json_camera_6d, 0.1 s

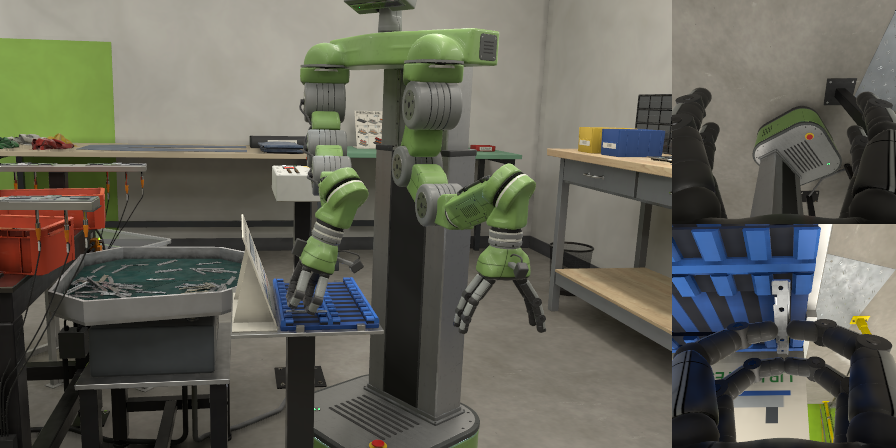R -75 170 1285, -36 92 12, 15 19 -97, 6, tips 18 -12 131, 18 10 131, -18 6 130, -18 -6 130. L 306 186 1218, -2 98 18, -99 0 -11, 126, tips 18 74 147, 18 -74 147, -18 -74 147, -18 74 147. Base. Camera 514, 2 -98 -18
{"right": {"position": [-0.075, 0.170, 1.285], "rotation": [0.920, 0.332, 0.209, 0.153, 0.186, -0.971], "gripper": 0.006, "thumb": [0.018, -0.012, 0.131], "index": [0.018, 0.010, 0.131], "middle": [-0.018, 0.006, 0.130], "ring": [-0.018, -0.006, 0.130]}, "left": {"position": [0.306, 0.186, 1.218], "rotation": [0.105, 0.185, -0.977, -0.994, -0.003, -0.107], "gripper": 0.126, "thumb": [0.018, 0.074, 0.147], "index": [0.018, -0.074, 0.147], "middle": [-0.018, -0.074, 0.147], "ring": [-0.018, 0.074, 0.147]}, "base": [0.000, 0.000, 0.000]}

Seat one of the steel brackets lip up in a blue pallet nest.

{"right": {"position": [-0.077, 0.170, 1.285], "rotation": [0.920, 0.333, 0.209, 0.154, 0.185, -0.971], "gripper": 0.000, "thumb": [0.018, -0.009, 0.129], "index": [0.018, 0.006, 0.129], "middle": [-0.018, 0.004, 0.129], "ring": [-0.018, -0.004, 0.129]}, "left": {"position": [0.306, 0.186, 1.218], "rotation": [0.105, 0.185, -0.977, -0.994, -0.003, -0.107], "gripper": 0.126, "thumb": [0.018, 0.074, 0.147], "index": [0.018, -0.074, 0.147], "middle": [-0.018, -0.074, 0.147], "ring": [-0.018, 0.074, 0.147]}, "base": [0.000, 0.000, 0.000]}
